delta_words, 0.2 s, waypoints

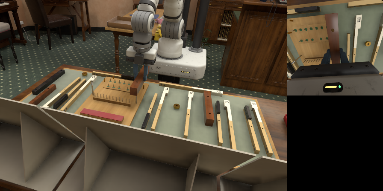R 5 407 754, 0 100 0, 97 0 -25, 28. Base. Camera 529, 2 55 83, 100 -4 0

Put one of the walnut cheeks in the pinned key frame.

R down 5 tipnear 1 close 28 B500500500
